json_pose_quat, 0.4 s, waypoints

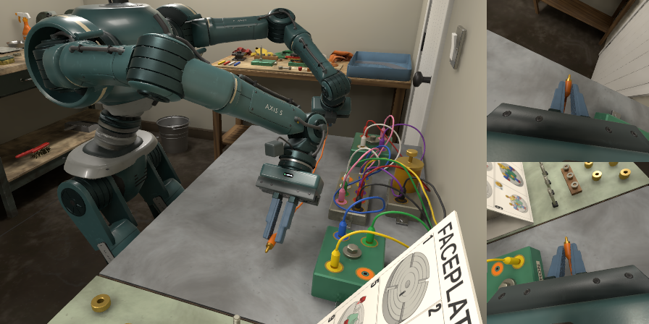R 510 -278 74, -8 -67 -73, -99 13 0, 12. L 494 349 73, -17 67 -73, 97 25 1, 12. Base. Camera 657 -809 484, -33 84 -44, 93 36 0
{"right": {"position": [0.510, -0.278, 0.074], "rotation": [0.272, 0.616, -0.699, 0.242], "gripper": 0.012}, "left": {"position": [0.494, 0.349, 0.073], "rotation": [0.290, -0.567, -0.736, -0.230], "gripper": 0.012}, "base": [0.000, 0.000, 0.000]}

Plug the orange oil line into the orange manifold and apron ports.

{"right": {"position": [0.534, -0.283, 0.147], "rotation": [0.203, 0.558, -0.792, 0.144], "gripper": 0.000}, "left": {"position": [0.510, 0.303, 0.145], "rotation": [0.222, -0.441, -0.861, -0.118], "gripper": 0.000}}
